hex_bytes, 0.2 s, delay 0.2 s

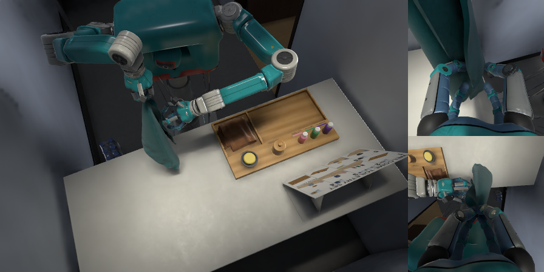R -236 795 537, 1 100 -1, -88 1 47, 3, tips 0 -5 124, 8 0 124, 0 12 125, -8 0 124. L -209 1014 572, -87 48 -6, -39 -62 68, 44, tips 0 29 123, 28 0 123, 0 -28 123, -28 0 123. Base. Camera 1355, -6 90 44, 100 6 0

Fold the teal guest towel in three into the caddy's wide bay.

800800800800800800FFF800800800800800800800800800800800800800800800800800800A70800800800800800800800800800800800800800800800
